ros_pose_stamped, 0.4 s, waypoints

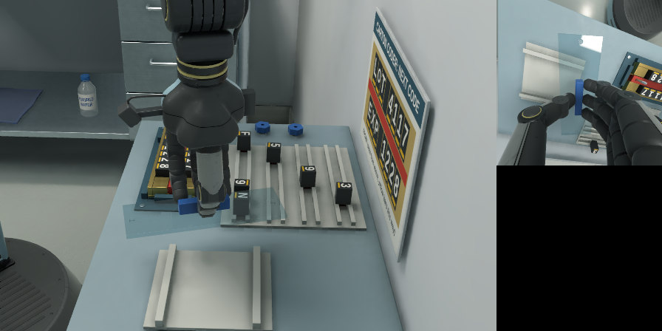R 817 54 106, -5 4 -100, -80 60 6, 9, tips 0 -18 175, 30 15 178, 0 15 178, -30 15 178. Base. Camera 1296 -446 572, -54 67 -52, 77 64 2
pose: {position: {x: 0.8167, y: 0.0544, z: 0.1060}, orientation: {x: 0.447, y: -0.894, z: -0.029, w: 0.011}}
gripper: {position: 0.0092}
thumb: {thumb_x: 0.0000, thumb_y: -0.0178, thumb_z: 0.1754}
index: {index_x: 0.0303, index_y: 0.0149, index_z: 0.1777}
middle: {middle_x: 0.0000, middle_y: 0.0148, middle_z: 0.1780}
ring: {ring_x: -0.0303, ring_y: 0.0151, ring_z: 0.1776}
base: {forward: 0.0000, left: 0.0000, turn_left: 0.000}

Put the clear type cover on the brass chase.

pose: {position: {x: 0.7356, y: 0.1162, z: 0.1076}, orientation: {x: 0.665, y: -0.746, z: -0.017, w: 0.019}}
gripper: {position: 0.0000}
thumb: {thumb_x: 0.0000, thumb_y: -0.0083, thumb_z: 0.1713}
index: {index_x: 0.0303, index_y: 0.0094, index_z: 0.1757}
middle: {middle_x: 0.0000, middle_y: 0.0088, middle_z: 0.1761}
ring: {ring_x: -0.0303, ring_y: 0.0099, ring_z: 0.1759}
base: {forward: 0.0002, left: 0.0000, turn_left: 0.000}
